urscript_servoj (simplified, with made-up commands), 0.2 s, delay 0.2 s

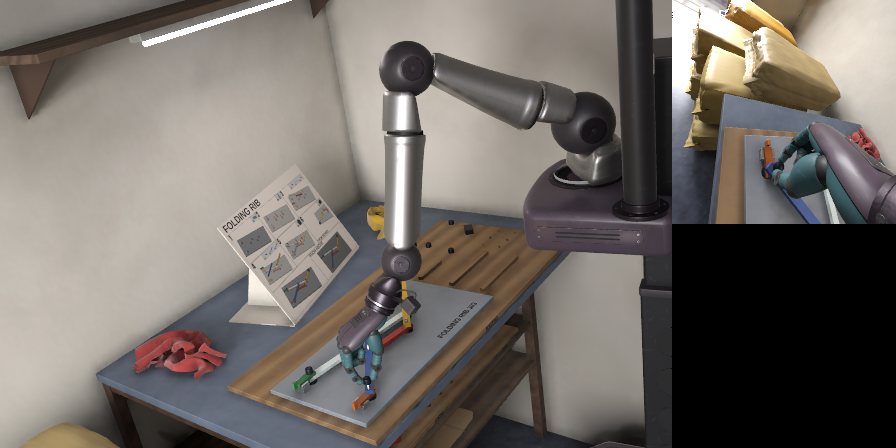R joints -32 62 13 105 12 -24 -23, 413 361 834, 0 0 -100, 70 72 0, 3, tips 16 34 124, 16 61 125, 6 44 70, -10 41 61, -21 40 56. Torso joints 796. Base. Camera -252 1378 1661, 50 -77 -38, -86 -47 -18
servoj([-0.5601, 1.0824, 0.2277, 1.8368, 0.2032, -0.4149, -0.4091])
rq_move(246)
set_thumb([0.016, 0.034, 0.124])
set_index([0.016, 0.061, 0.125])
set_middle([0.006, 0.044, 0.070])
set_ring([-0.010, 0.041, 0.061])
set_little([-0.021, 0.040, 0.056])
set_torso([0.796])
set_base([0.000, 0.000, 0.0000])

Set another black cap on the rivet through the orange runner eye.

servoj([-0.5563, 1.0905, 0.2289, 1.8348, 0.1975, -0.4203, -0.4086])
rq_move(254)
set_thumb([0.017, 0.039, 0.123])
set_index([0.016, 0.057, 0.124])
set_little([-0.021, 0.040, 0.055])
